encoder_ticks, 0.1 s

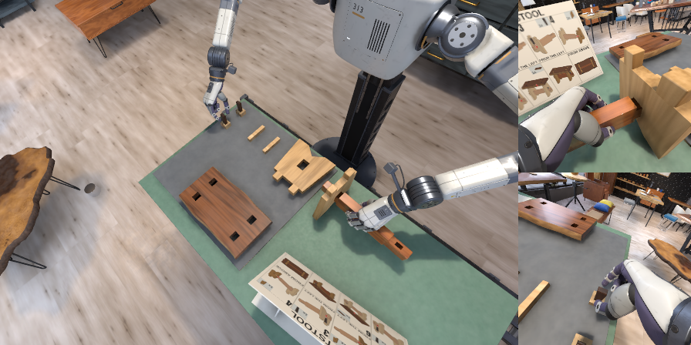R joints 59 81 -90 106 70 -20 41, 493 -357 81, 0 36 -93, 100 0 0, 18, tips 15 23 124, 15 70 126, 6 43 74, -10 40 66, -22 39 60. L joints 40 78 -71 112 66 -21 43, 469 284 81, -4 -44 -90, -100 9 0, 24, tips 15 -26 124, 22 -65 126, 5 -64 125, -12 -64 121, -27 -62 109. Torso joints 801. Base. Camera 838 333 946, -26 -39 -88, -71 70 -10
2718,2967,1020,3249,2842,1819,2511,18,15,23,124,15,70,126,6,43,74,-10,40,66,-22,39,60,2499,2934,1238,3323,2796,1805,2532,24,15,-26,124,22,-65,126,5,-64,125,-12,-64,121,-27,-62,109,801,0,0,2048

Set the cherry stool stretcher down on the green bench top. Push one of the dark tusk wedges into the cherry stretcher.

2718,2968,1020,3249,2842,1820,2510,12,15,27,124,15,64,126,6,43,74,-10,40,66,-21,39,60,2500,2936,1239,3325,2797,1803,2533,9,18,-66,105,20,-41,117,5,-55,121,-12,-59,120,-27,-60,109,802,0,0,2048
